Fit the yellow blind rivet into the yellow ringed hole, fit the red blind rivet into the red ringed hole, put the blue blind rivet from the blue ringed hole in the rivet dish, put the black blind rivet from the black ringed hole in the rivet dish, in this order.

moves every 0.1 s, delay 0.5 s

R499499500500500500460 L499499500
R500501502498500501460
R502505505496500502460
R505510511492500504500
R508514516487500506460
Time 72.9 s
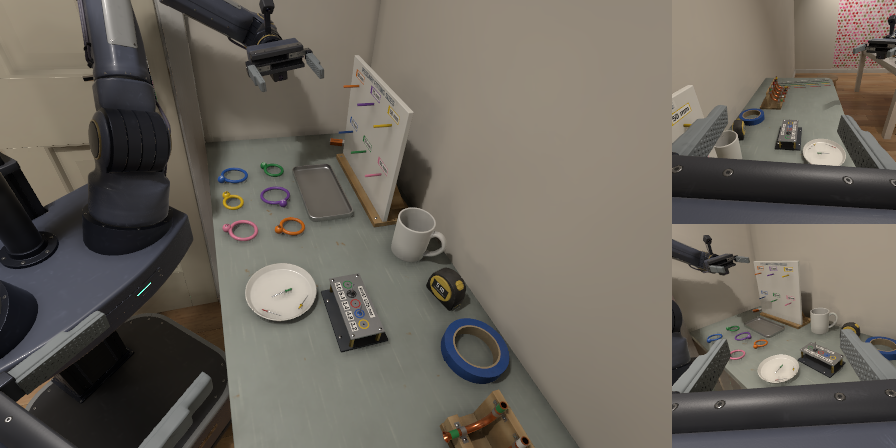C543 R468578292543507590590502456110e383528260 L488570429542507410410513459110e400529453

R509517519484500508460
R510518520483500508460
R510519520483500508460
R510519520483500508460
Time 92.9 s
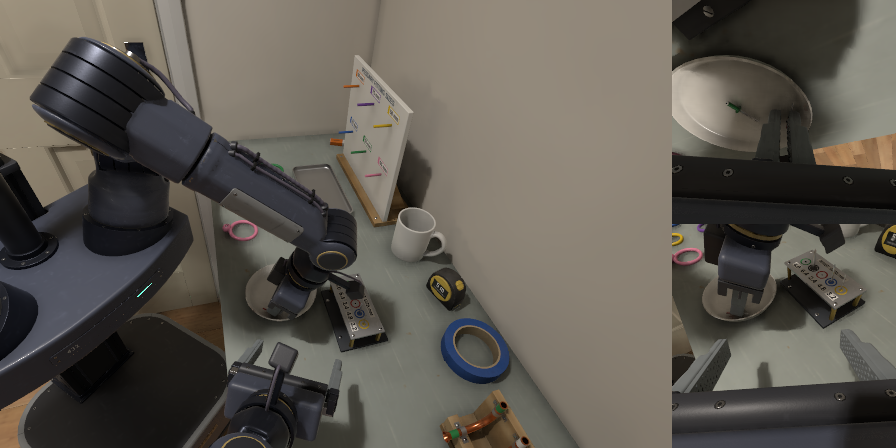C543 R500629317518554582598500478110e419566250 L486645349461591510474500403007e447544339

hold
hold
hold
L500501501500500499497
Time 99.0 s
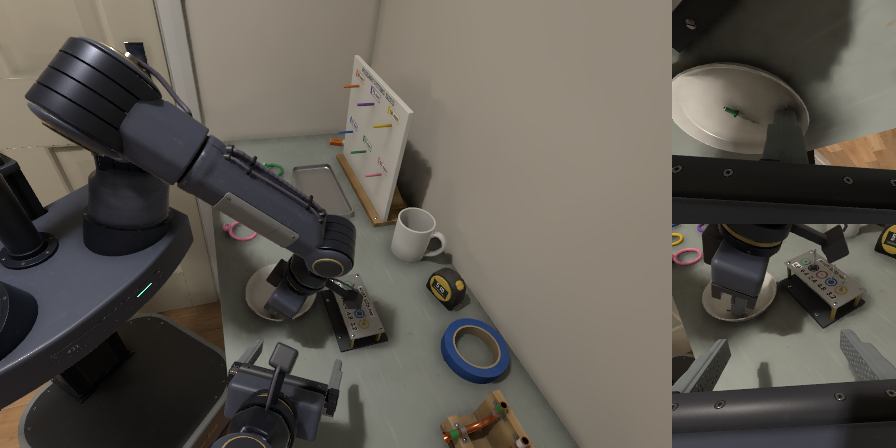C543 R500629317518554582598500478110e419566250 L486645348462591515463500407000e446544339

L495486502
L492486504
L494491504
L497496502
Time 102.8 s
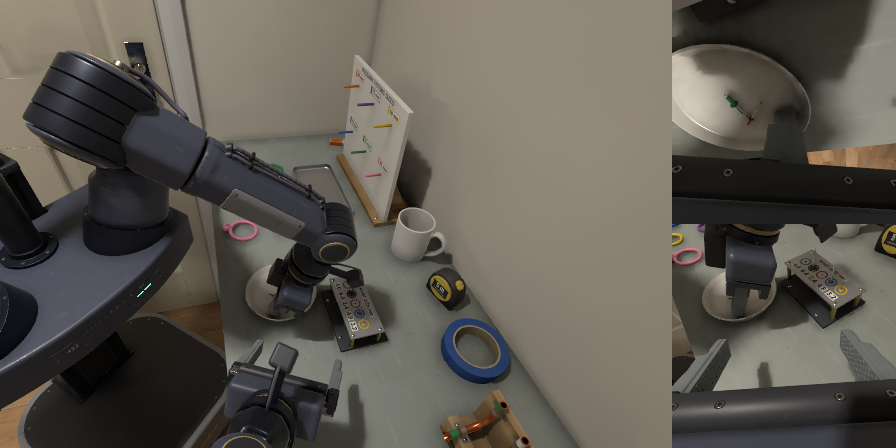C543 R500629317518554582598500478110e419566250 L486645347461592503493500400000e445546337

L495487501
L493486502e490494500
L493490502e490499497
L496495501e495501497
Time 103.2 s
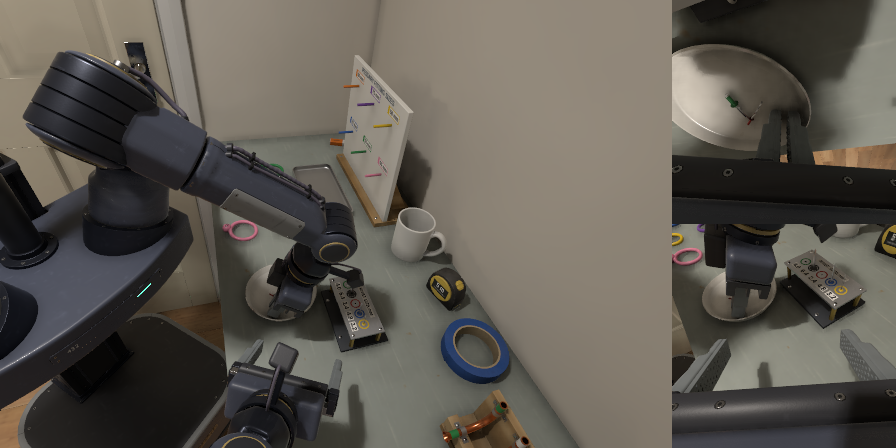C543 R500629317518554582598500478110e419566250 L486645347461592503493500400006e445546337

hold
hold
hold
L500497502
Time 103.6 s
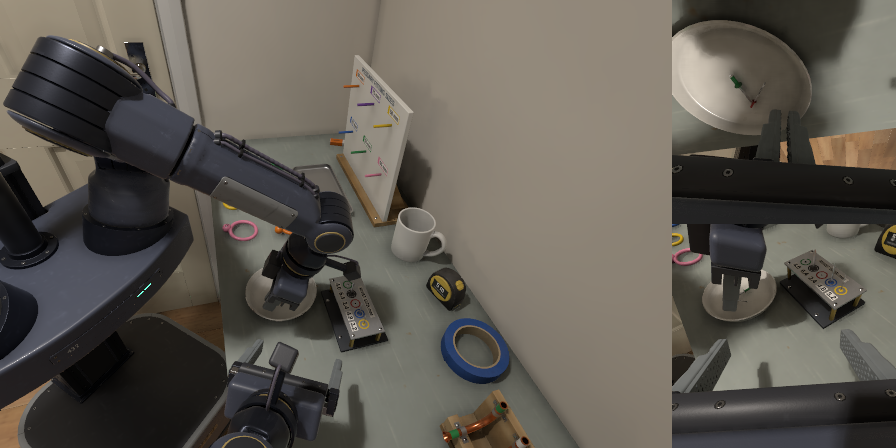C543 R500628317518554582598500478110e419566250 L484640348461592503493500400006e442543337

L500495503500501500500
L501494506500505500500
L502494509500510500500
L503494511500514500500
L503496512500516500500
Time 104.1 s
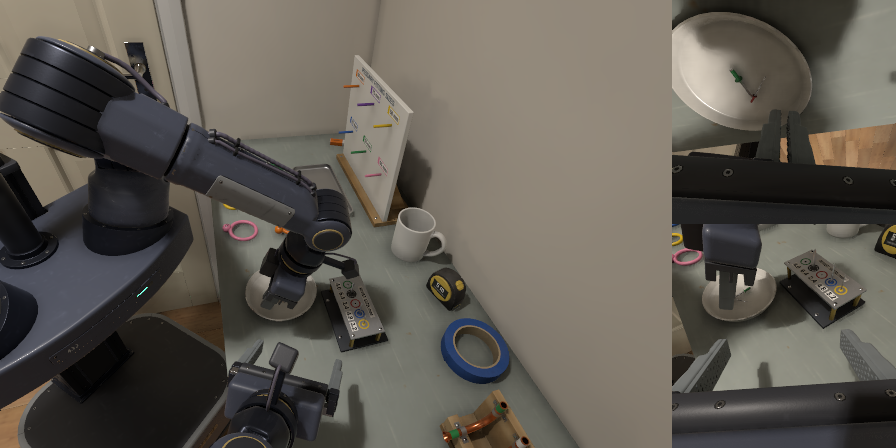C543 R500629317518554582598500478110e419566250 L483640348461592503493500400006e441543337

L502500512500517500500
L502503510500516501500
L501504506500512501500
L501505503500508501500
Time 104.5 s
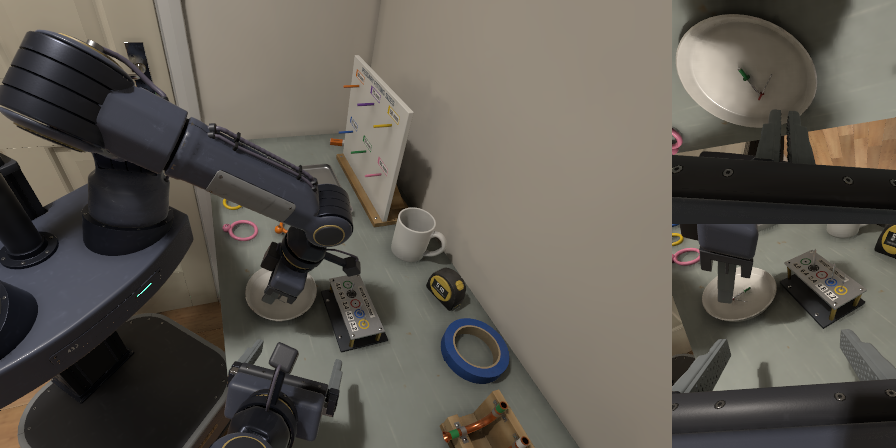C543 R500629317518554582598500478110e419566250 L484638350461592506485500401006e441542338

L499503501
L499501501
hold
hold
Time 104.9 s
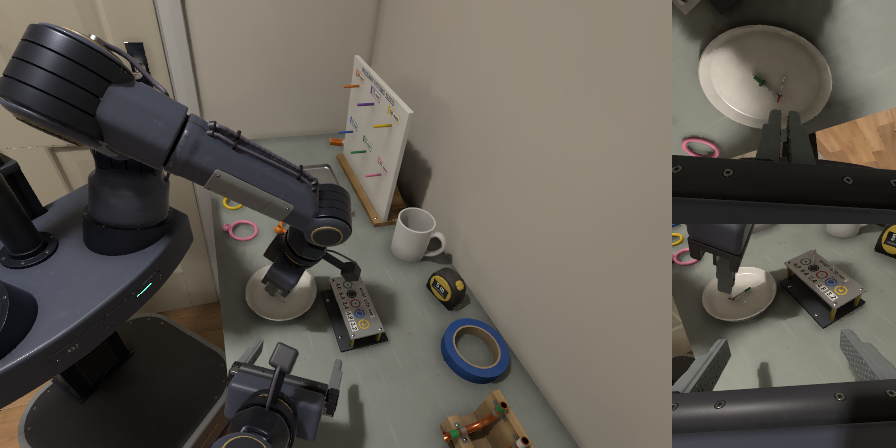C543 R500629317518554582598500478110e419566250 L485637355463592515462500407006e441541339

L503507499500501500500
L505514498
L504514499500501500500
L501510500
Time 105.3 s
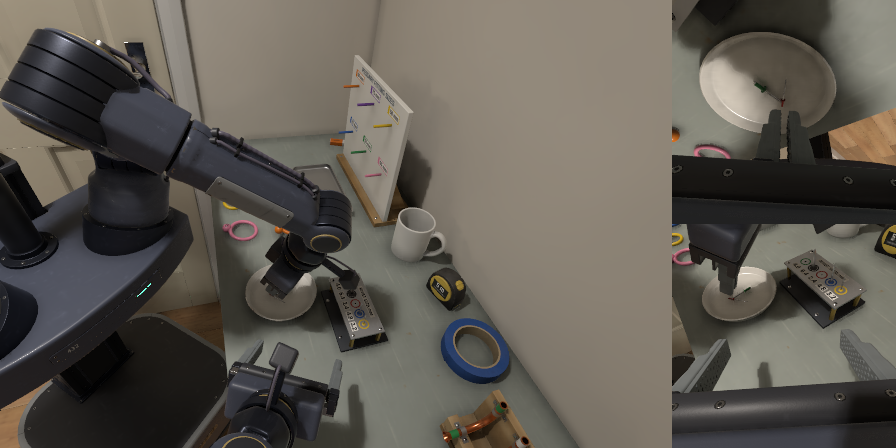C543 R500629317518554582598500478110e419566250 L485639355463591518456500410006e441542338

L500507501
L499505501
L499502501
hold
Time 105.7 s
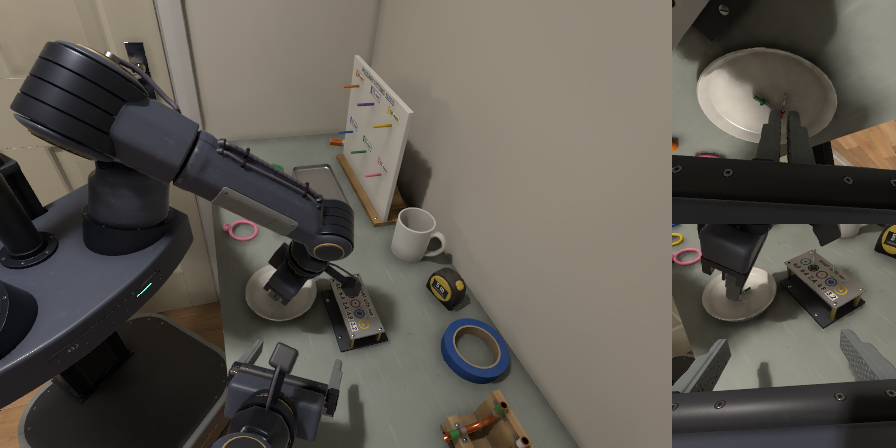C543 R500629317518554582598500478110e419566250 L487643355463591518455500411006e443544337

hold
L499501501
L499501501500500500497
hold
hold
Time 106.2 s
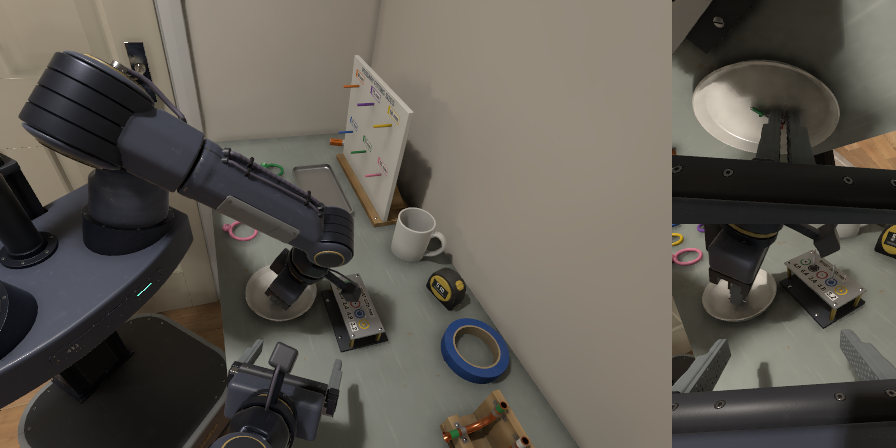C543 R500629317518554582598500478110e419566250 L487645355464591518454500411006e445546336

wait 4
L499502501
hold
hold
hold
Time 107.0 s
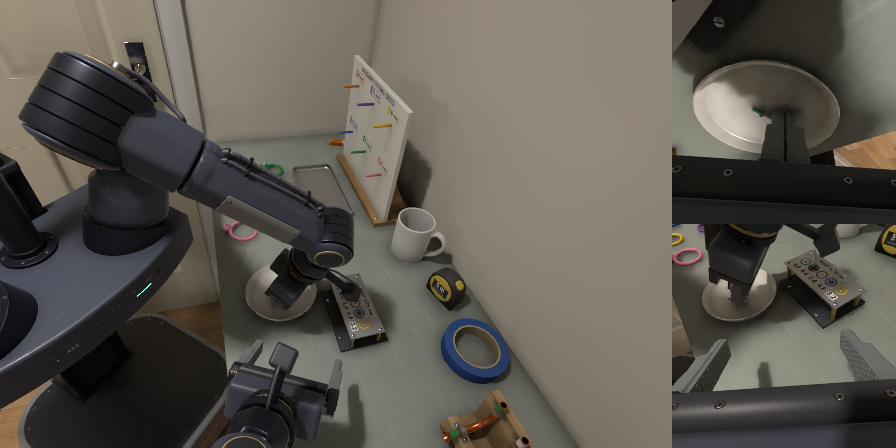C543 R500629317518554582598500478110e419566250 L487645355464591519454500411000e445546336

hold
L499499501
L499496501500500499509
L497491502
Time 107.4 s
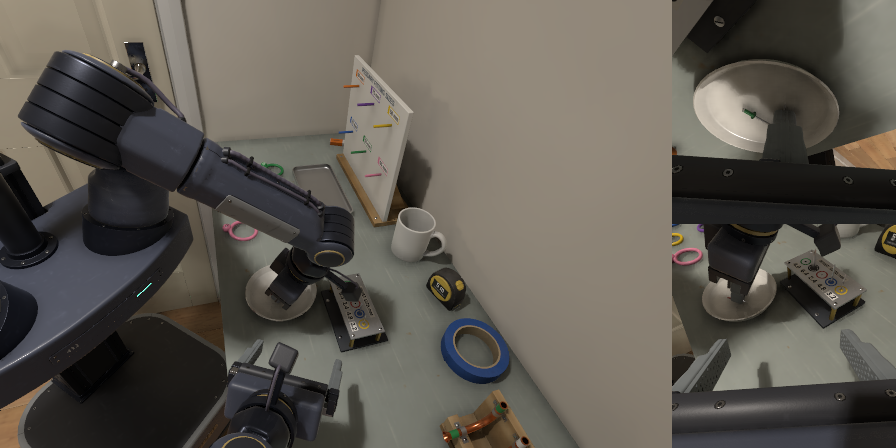C543 R500629317518554582598500478110e419566250 L487645354464591518454500411000e445546337

L495488503500500500500
L494488504
L495491504
L497495502
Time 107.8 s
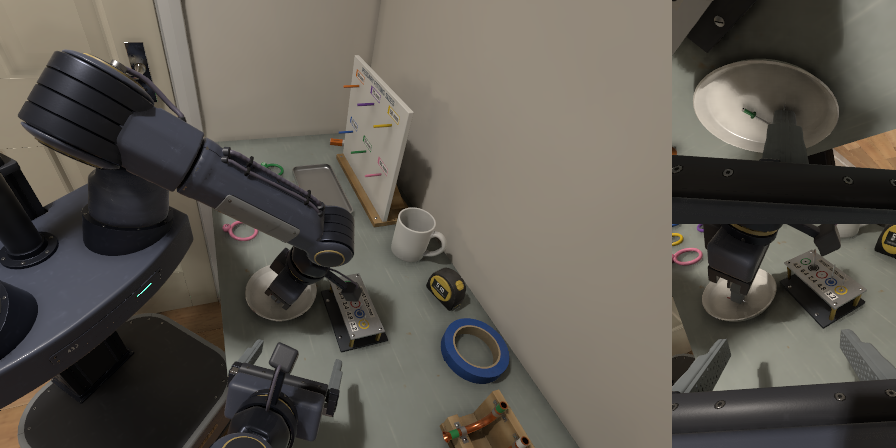C543 R500629317518554582598500478110e419566250 L487645354464591518454500411000e445546337

L498498501
hold
hold
L500500501500500500497
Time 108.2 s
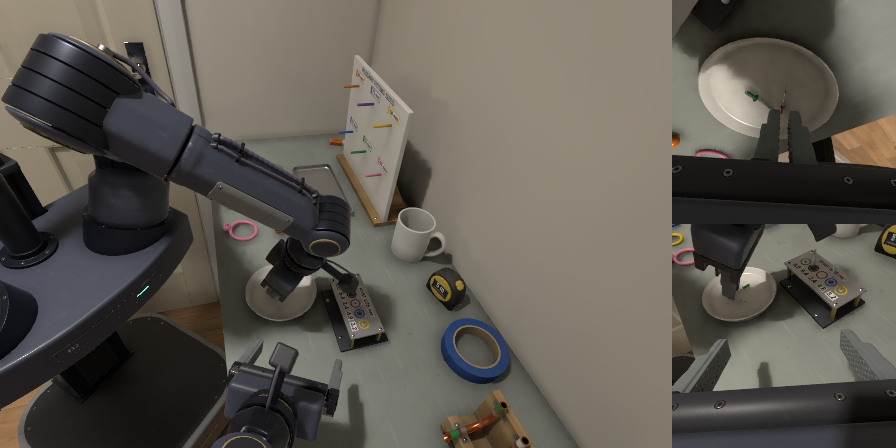C543 R500628317518554582598500478110e419566250 L485640356464591519454500411008e442543338

hold
hold
hold
hold
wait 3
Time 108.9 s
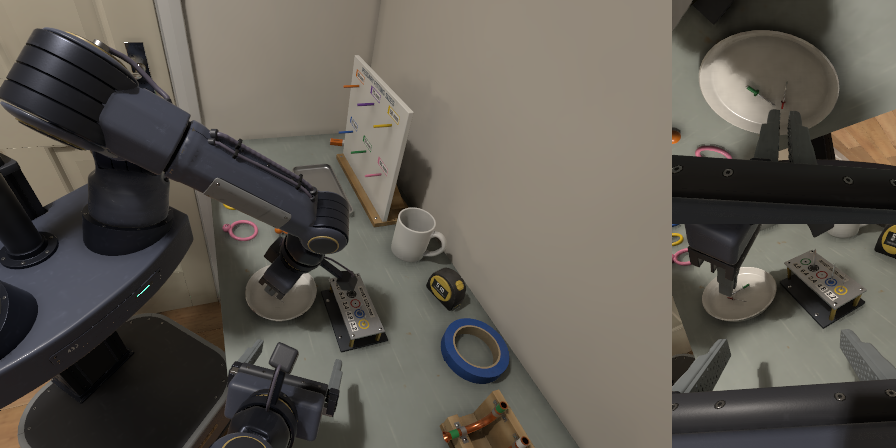C543 R500629317518554582598500478110e419566250 L485640356464591519454500411008e441542338

L499499500500500500508
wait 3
L500503502501501502500
L501509502503502505500
L501511502503502505500
